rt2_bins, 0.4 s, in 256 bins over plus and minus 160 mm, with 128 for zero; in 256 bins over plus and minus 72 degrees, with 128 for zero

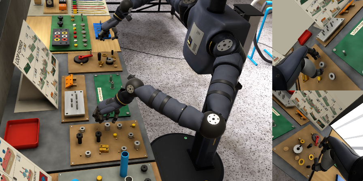R 472 -367 112, 0 0 -100, 99 16 0, 25, tips 16 19 107, 16 75 108, 6 44 74, -10 40 67, -21 39 59. L 555 229 53, 0 0 -100, -96 27 0, 39, tips 15 -20 124, 24 -74 125, 6 -74 125, -10 -40 66, -21 -39 59. Base. Camera 685 1109 890, -21 -77 -60, -97 21 8

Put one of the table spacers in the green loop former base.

0 128 128 128 128 128 128 188 128 128 128 128 128 128 128 128 128 128 128 128 128 128 128 128 129 125 127 128 128 148 128 128 128 128 128 128 128 128 128 128 128 128 128 128 128 128 128 128
